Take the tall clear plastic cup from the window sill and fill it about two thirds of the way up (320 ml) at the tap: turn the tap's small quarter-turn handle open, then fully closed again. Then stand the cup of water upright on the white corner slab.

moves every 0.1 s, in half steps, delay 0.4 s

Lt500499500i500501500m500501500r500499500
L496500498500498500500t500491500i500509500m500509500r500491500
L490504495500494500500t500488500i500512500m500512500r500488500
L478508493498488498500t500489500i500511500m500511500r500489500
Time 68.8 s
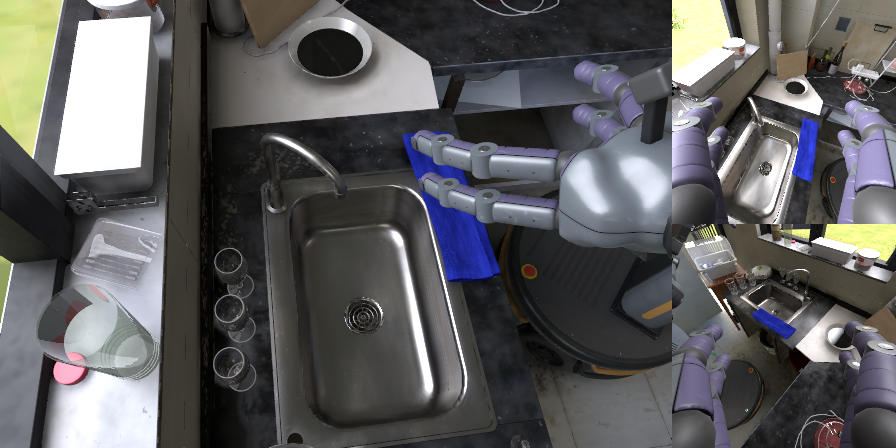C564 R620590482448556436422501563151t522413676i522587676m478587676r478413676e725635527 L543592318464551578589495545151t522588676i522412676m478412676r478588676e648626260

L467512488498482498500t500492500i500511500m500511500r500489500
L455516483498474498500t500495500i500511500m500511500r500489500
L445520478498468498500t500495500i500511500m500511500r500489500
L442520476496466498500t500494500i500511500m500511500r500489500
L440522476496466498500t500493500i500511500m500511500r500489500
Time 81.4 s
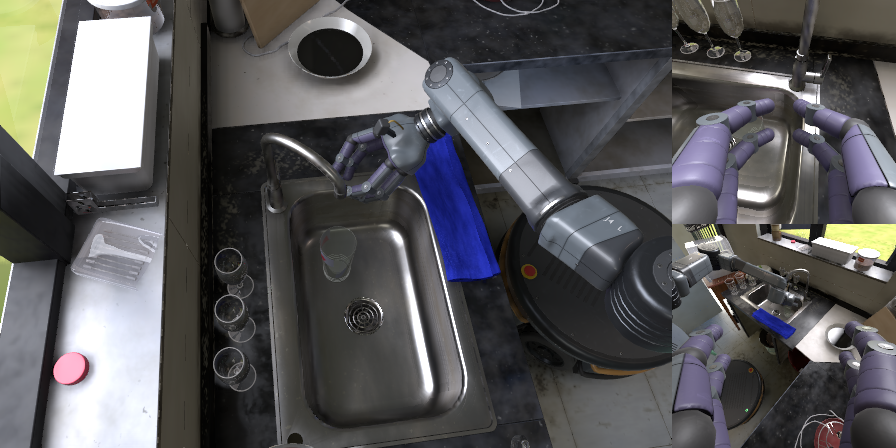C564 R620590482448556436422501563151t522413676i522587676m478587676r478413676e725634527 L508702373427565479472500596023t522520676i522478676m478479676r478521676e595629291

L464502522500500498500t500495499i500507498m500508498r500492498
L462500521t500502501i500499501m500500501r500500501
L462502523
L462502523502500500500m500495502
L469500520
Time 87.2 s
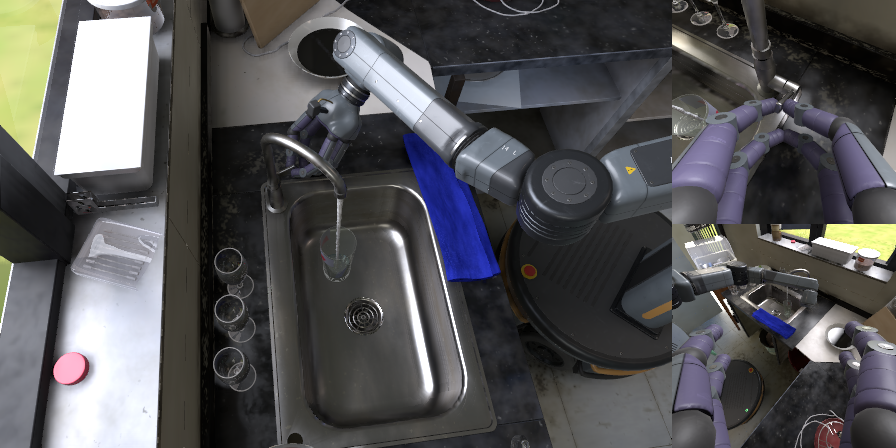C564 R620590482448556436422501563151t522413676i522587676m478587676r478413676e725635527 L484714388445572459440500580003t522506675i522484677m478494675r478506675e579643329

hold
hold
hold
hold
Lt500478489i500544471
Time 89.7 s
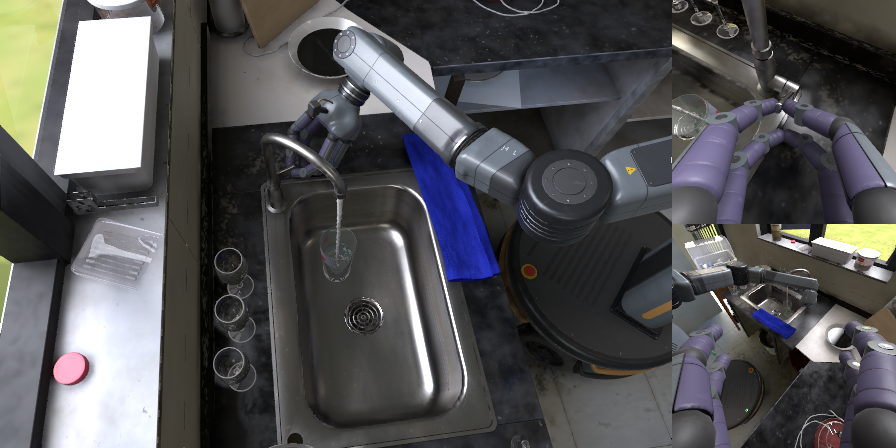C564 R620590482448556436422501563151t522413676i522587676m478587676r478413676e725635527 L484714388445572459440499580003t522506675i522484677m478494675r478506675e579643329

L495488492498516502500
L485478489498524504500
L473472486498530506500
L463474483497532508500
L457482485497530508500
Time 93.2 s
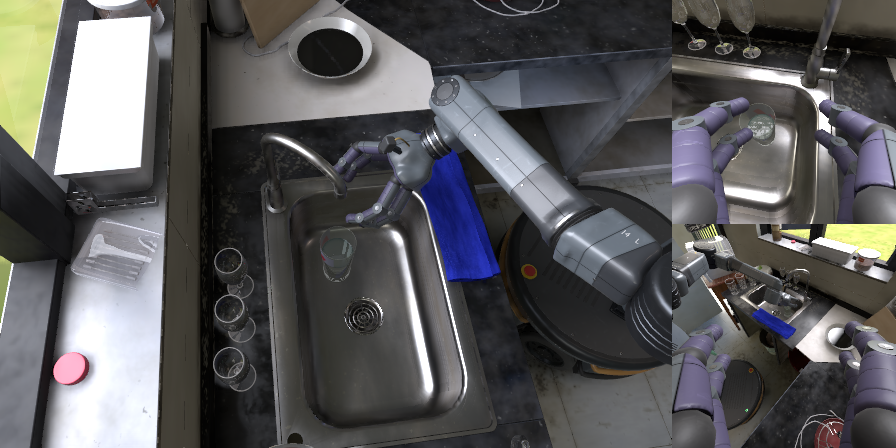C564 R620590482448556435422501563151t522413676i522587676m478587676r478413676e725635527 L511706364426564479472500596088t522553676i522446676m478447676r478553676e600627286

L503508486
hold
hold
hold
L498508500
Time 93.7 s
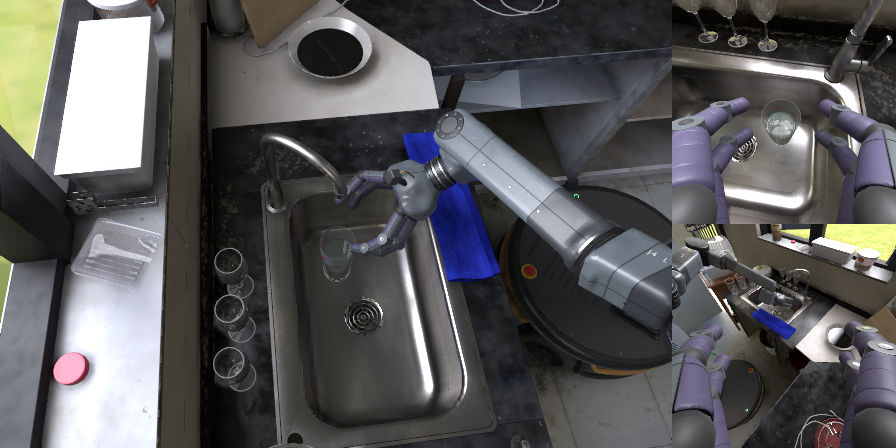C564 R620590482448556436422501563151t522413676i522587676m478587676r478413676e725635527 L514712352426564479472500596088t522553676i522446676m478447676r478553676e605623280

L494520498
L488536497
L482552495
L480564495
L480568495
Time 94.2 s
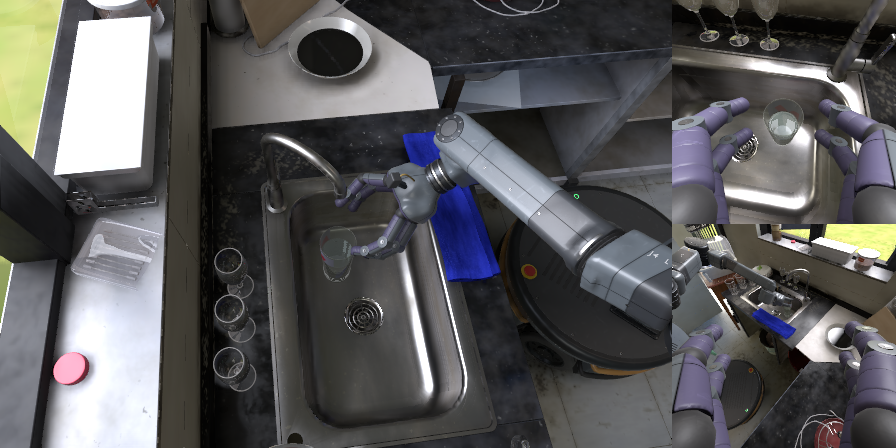C564 R620590482448556436422501563151t522413676i522587676m478587676r478413676e725635527 L513713352426564479472500596088t522553676i522446676m478447676r478553676e605623280

L480562495
L482556495
L488542497
L494526500
L498510500
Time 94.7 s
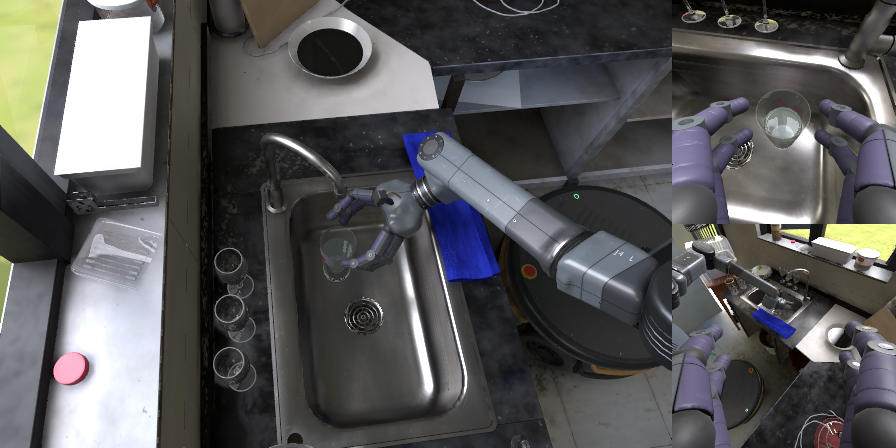C564 R620590482448556436422501563151t522413676i522587676m478587676r478413676e725635527 L509727351426564479472500596088t522553676i522446676m478447676r478553676e601629285

L500502500
hold
Lt500496500i500504500m500504500r500496500
Lt500489500i500512500m500512500r500488500
Lt500488500i500512500m500512500
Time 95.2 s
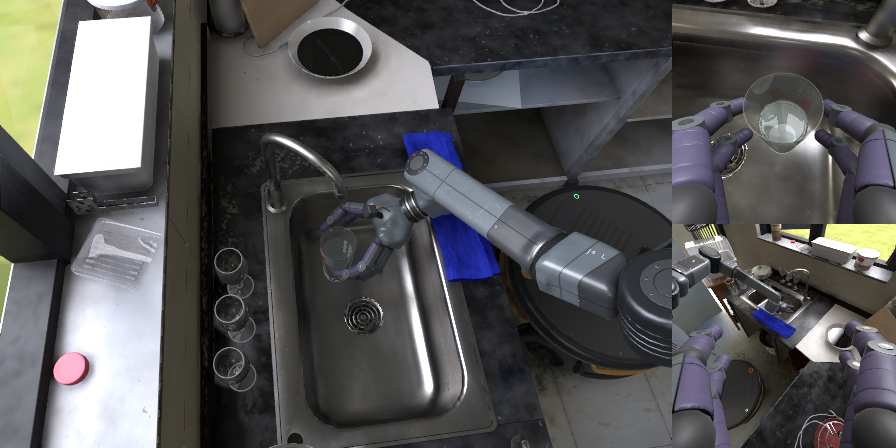C564 R620590482448556436422501563151t522413676i522587676m478587676r478413676e725635527 L506737350426564479472500596088t522553676i522446676m478447676r478553676e598633288

Lt500488500i500512500m500512500r500488500
Lt500499500i500502500m500501500r500498500
Lt500496499i500506499m500506499r500494499
Lt500493498i500511498m500511498r500490498
Lt500490497i500515497m500515497r500486497
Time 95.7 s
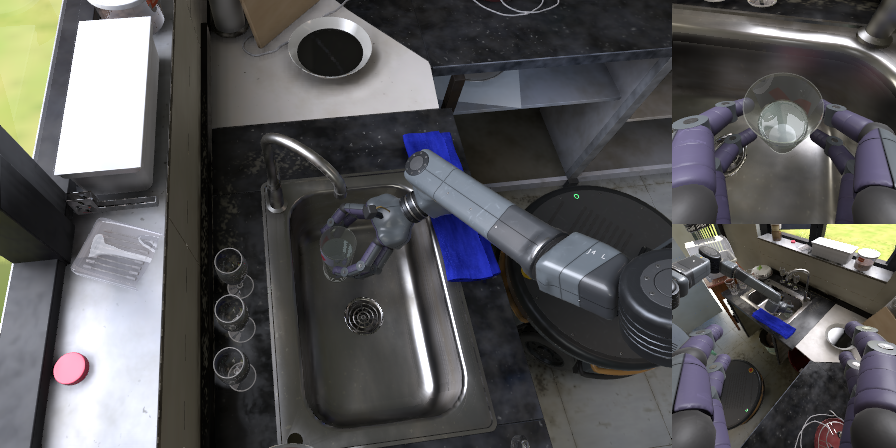C564 R620590482448556436422501563151t522413676i522587676m478587676r478413676e725635527 L506737350426564479472500596070t522544676i522455676m478456676r478545676e598633288

Lt500491498m500512498r500489498
Li500512498
hold
Li500511498
hold
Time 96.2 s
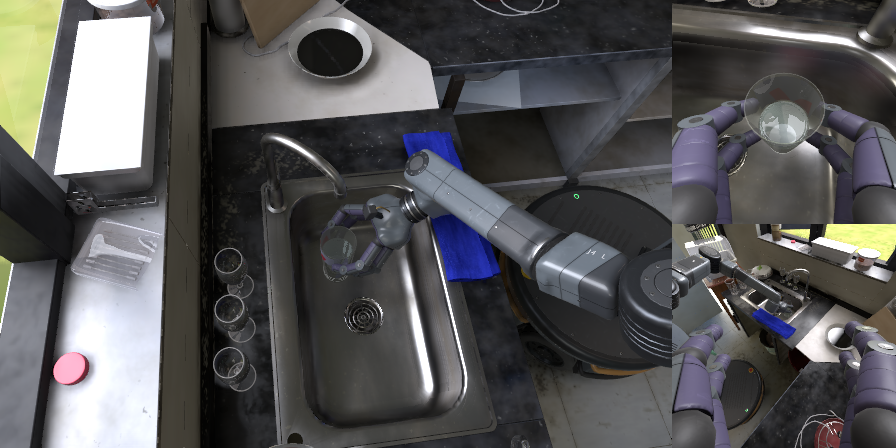C564 R620590482448556436422501563151t522413676i522587676m478587676r478413676e725635527 L506737350426564479472500596060t522539676i522461676m478462675r478537675e598633288

L502498500
L504488500
L508472501
L516446503500502500500
L524424506
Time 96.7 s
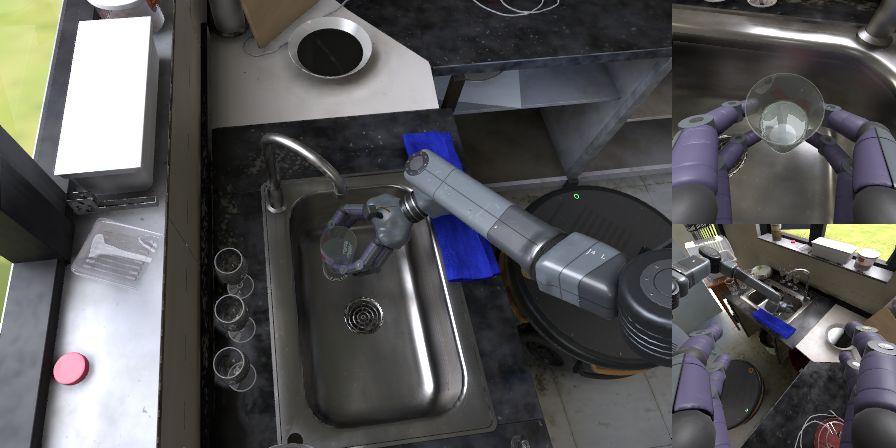C564 R620590482448556436422501563151t522413676i522587676m478587676r478413676e725635527 L506737350426564479472500596058t522539675i522461675m478462675r478537675e598633288

L525406514500506500500
L525398522500510500500
L526396526500512500500
L524396528500512500500
L524398530500514500500e532478472
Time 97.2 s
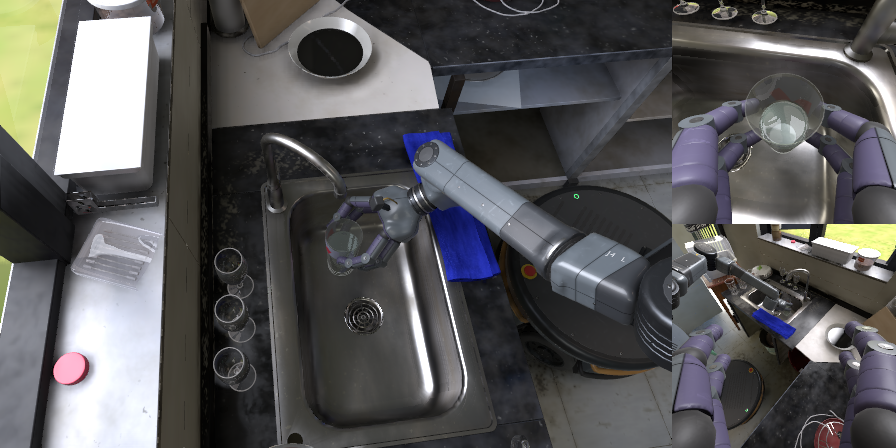C564 R620590482448556435422501563151t522413676i522587676m478587676r478413676e725635527 L509727350426564480473500596058t522539675i522462675m478462675r478537675e601628284

L524400536500516502500
L524412554500522502500
L523432570500528500500
L518458585500532500500
L516480595500536500500
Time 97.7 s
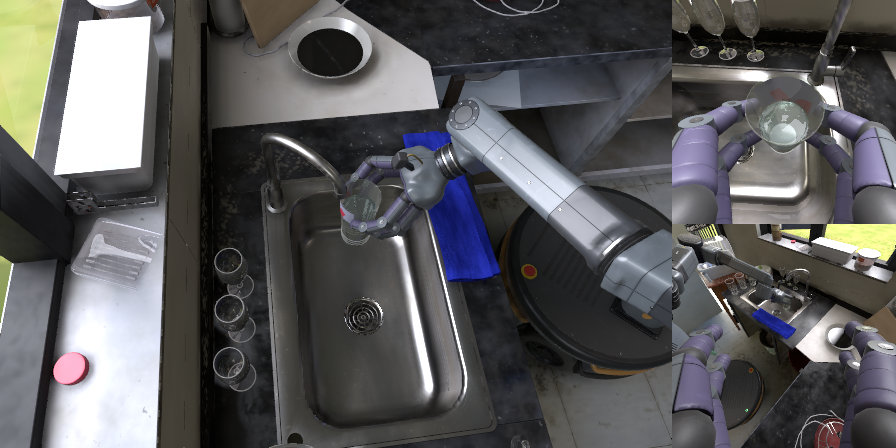C564 R620590482448556435422501563151t522413676i522587676m478587676r478413676e725635527 L516700358425565488484500599058t522539675i522462675m478462675r478537675e610619276

L513494599500538500500
L513500599500536500500
L513498599502536500500
L513498599502538500500
L515498599502538500500
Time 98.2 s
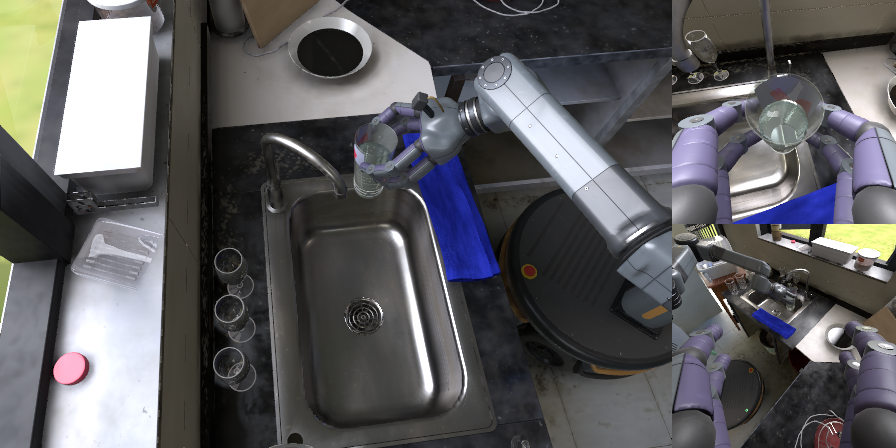C564 R620590482448556436422501563151t522413676i522587676m478587676r478413676e725635527 L522684381424564511515500599058t522539675i522462675m478462675r478537675e609620278

L517498599502536500500
L517498597500536502500
L519498598500538502500
L519498598502538500500e467516542
L519498598502536500500
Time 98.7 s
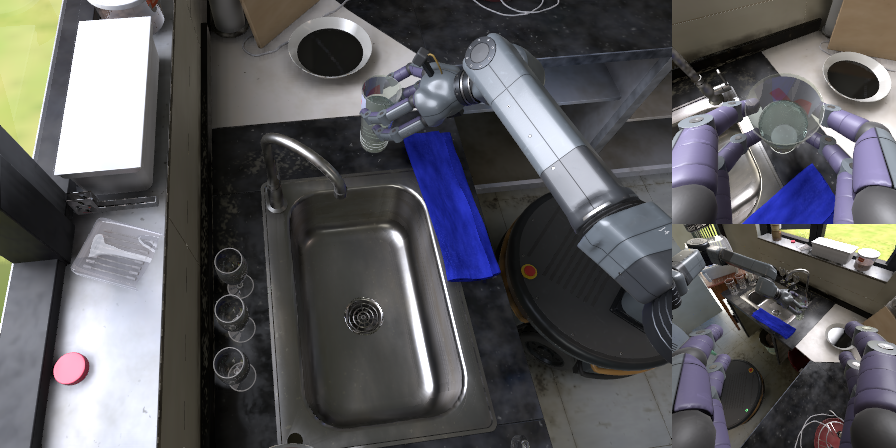C564 R620590482448556436422501563151t522413676i522587676m478587676r478413676e725635527 L525685407432565534544500590058t522539675i522462675m478462675r478537675e601624284

L520498592502534500500
L518502583502532500500
L512512561502524500500
L509526539500516500500
L505538516
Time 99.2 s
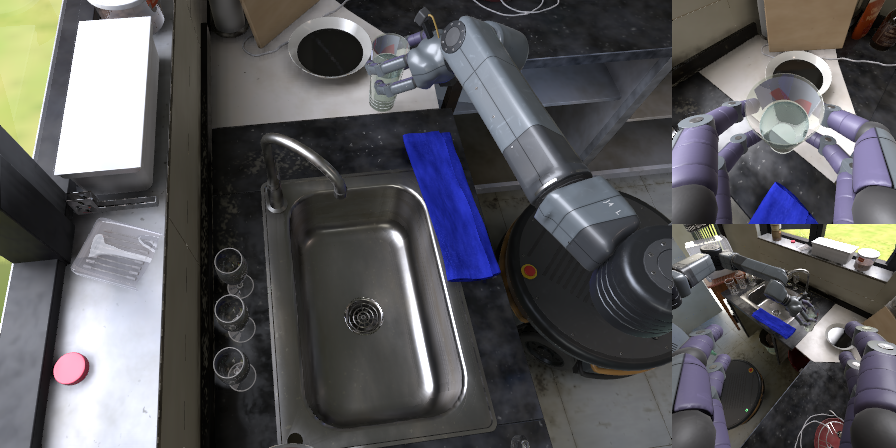C564 R620590482448556436422501563151t522413676i522587676m478587676r478413676e725635527 L530685434446564555572501570058t522539675i522462675m478462675r478537675e591630296

L504540504
L500532498
L500520498
hold
L502500498
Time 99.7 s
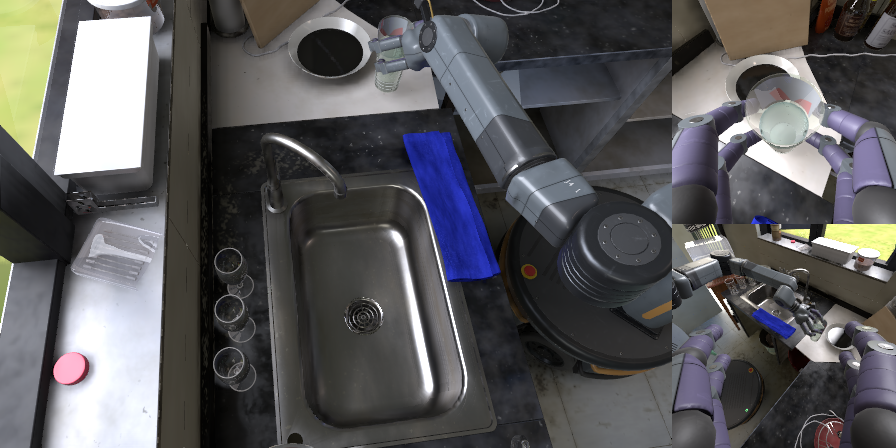C564 R620590482448556436422501563151t522413676i522587676m478587676r478413676e725635527 L533690450458565564584501554058t522539675i522462675m478462675r478537675e586635305

hold
hold
L500500500t500494499i500508499m500508499r500492499
Lt500498500i500503500m500503500r500497500
Lt500501500i500499500m500499500r500501500
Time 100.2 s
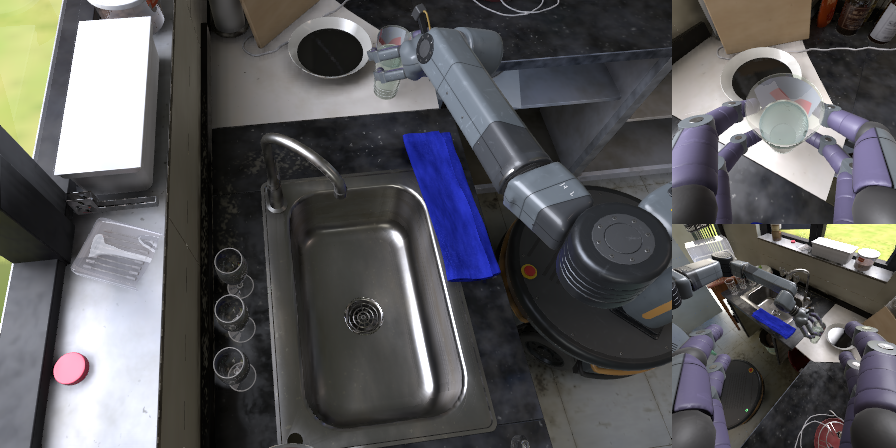C564 R620590482448556436422501563151t522413676i522587676m478587676r478413676e725635527 L533695450458564564584500555058t522539675i522462675m478462675r478537675e586637305

Lt500502500i500498500m500498500r500502500
Lt500503500i500497500m500497500r500503500
Lt500504500i500496500m500496500r500504500
Lt500506500i500493500m500493500r500508500
Li500493500
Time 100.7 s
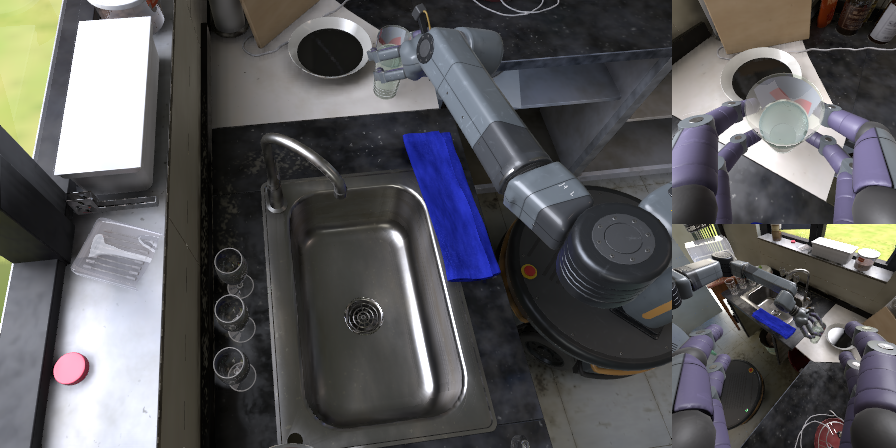C564 R620590482448556436422501563151t522413676i522587676m478587676r478413676e725635527 L533695450458564564584500555061t522540676i522460676m478461676r478538676e586637305

hold
Li500499500
Lt500504500i500497500m500495500r500505500
L504494494t500510500i500491500m500489500r500511500
L509486487
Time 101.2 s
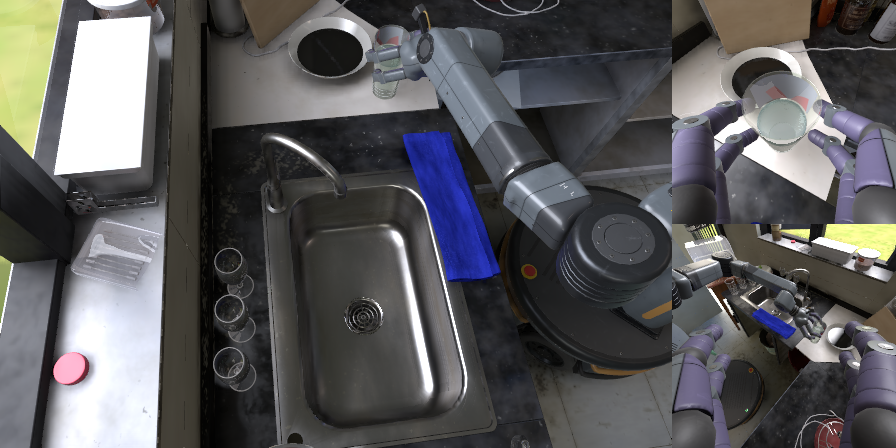C564 R620590482448556436422501563151t522413676i522587676m478587676r478413676e725635527 L533696450458564564584500555074t522547676i522453676m478455676r478545676e586637305

L516474475i500494500
L523464463
L529454454
L534448448
L533452452
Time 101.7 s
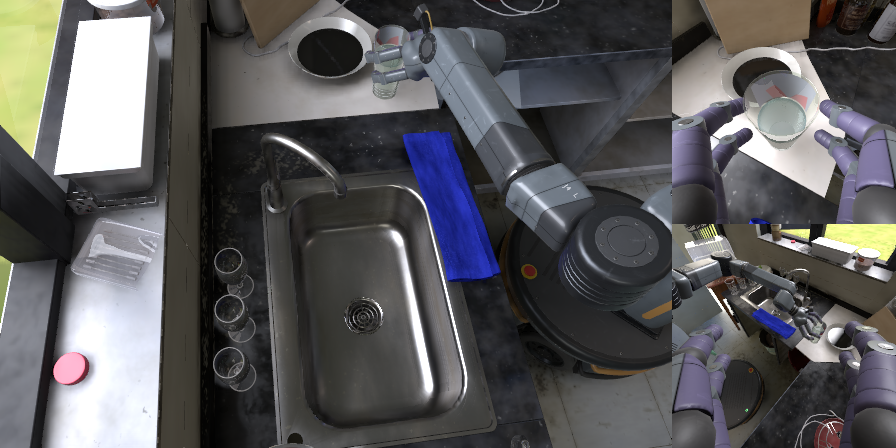C564 R620590482448556435422501563151t522413676i522587676m478587676r478413676e725635527 L534694448458564564584500555092t522555676i522445676m478445676r478555676e587636304

L527460460
L518474471
L511484483
hold
L502498498
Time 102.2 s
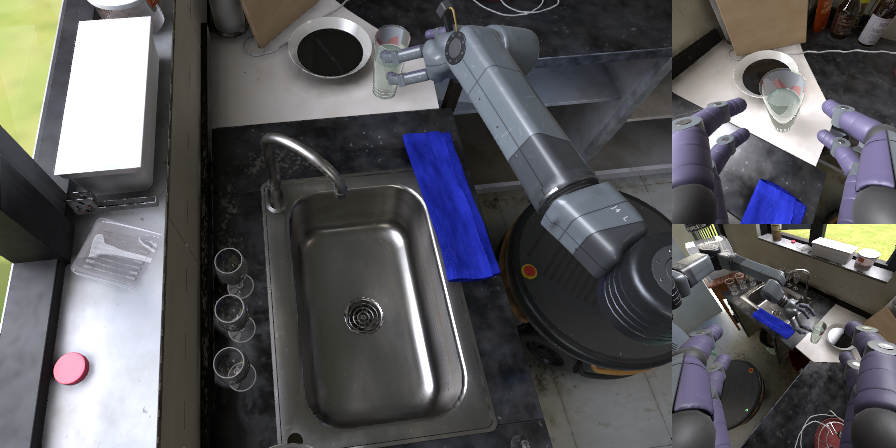C564 R620590482448556435422501563151t522413676i522587676m478587676r478413676e725635527 L542682436457564564584501555095t522557676i522443676m478443676r478557676e595628291

hold
hold
hold
hold
hold
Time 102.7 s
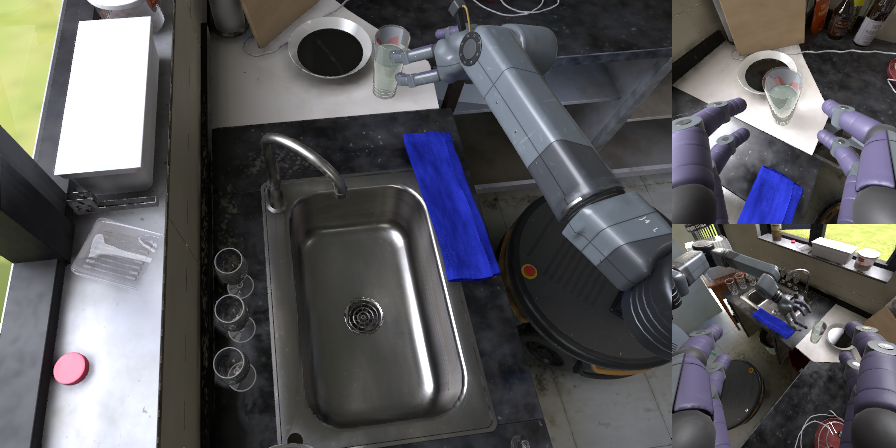C564 R620590482448556436422501563151t522413676i522587676m478587676r478413676e725635527 L545678432458564564584501555095t522557676i522443676m478443676r478557676e598626287

hold
hold
hold
hold
hold
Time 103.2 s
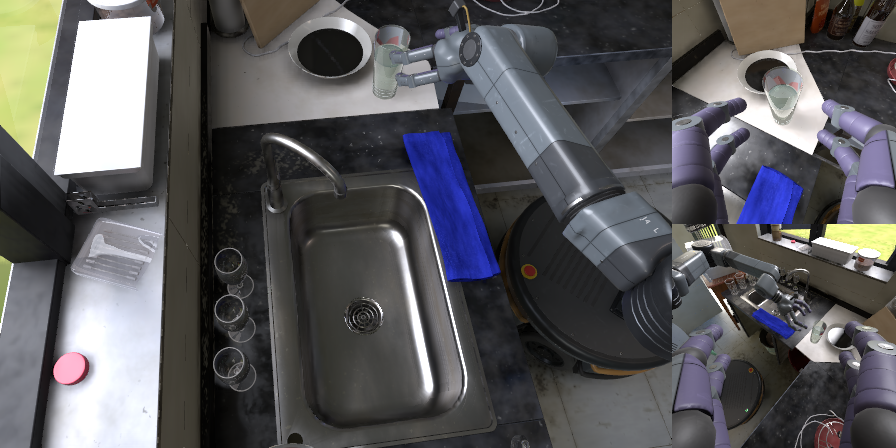C564 R620590482448556436422501563151t522413676i522587676m478587676r478413676e725635527 L545678432458564564584500555095t522557676i522443676m478443676r478557676e598626287

hold
hold
hold
hold
hold
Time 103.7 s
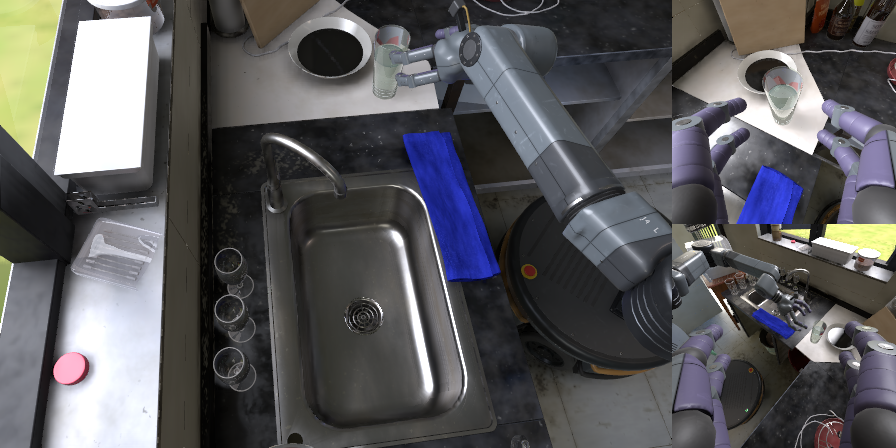C564 R620590482448556436422501563151t522413676i522587676m478587676r478413676e725635527 L545678432458564564584500555095t522557676i522443676m478443676r478557676e598626287

hold
hold
hold
hold
hold
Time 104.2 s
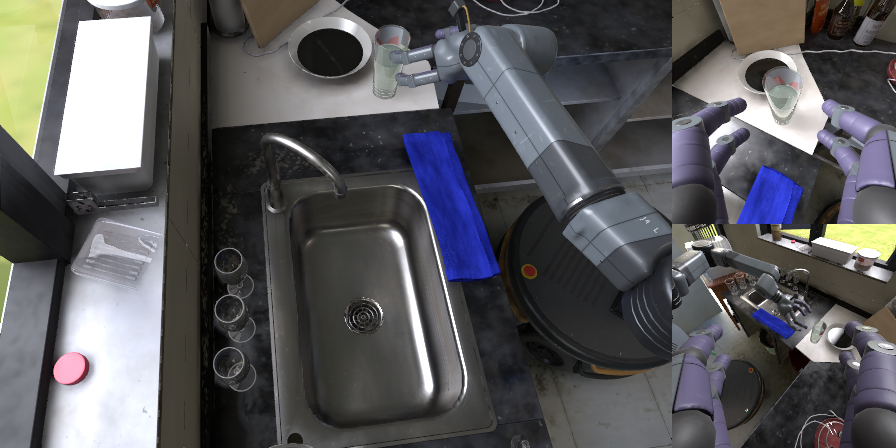C564 R620590482448556436422501563151t522413676i522587676m478587676r478413676e725635527 L545678432458564564584500555095t522557676i522443676m478443676r478557676e598626287

done
